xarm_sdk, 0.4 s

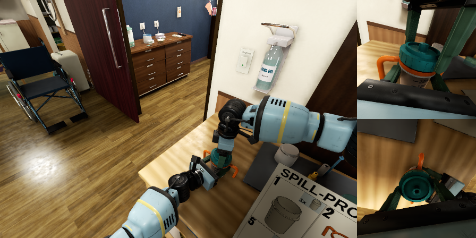R 531 -234 109, -1 1 -100, -92 40 2, 79. L 533 -239 63, 46 -88 -10, -89 -46 1, 65. Base. Camera 155 -12 622, 77 -11 -63, -14 -99 0
right.set_servo_cartesian([531.3, -234.4, 108.8, 179.1, 0.3, -113.6])
right.set_gripper_position(612)
left.set_servo_cartesian([533.3, -238.9, 62.7, 177.0, -84.1, -59.5])
left.set_gripper_position(504)
base.move(0.0, 0.0, 0.0)

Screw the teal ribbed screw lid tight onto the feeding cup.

right.set_servo_cartesian([531.1, -234.2, 108.6, 179.2, 0.4, -113.5])
right.set_gripper_position(728)
left.set_servo_cartesian([533.2, -238.7, 62.3, 174.9, -84.0, -57.3])
left.set_gripper_position(428)
base.move(0.0, 0.1, 0.0)
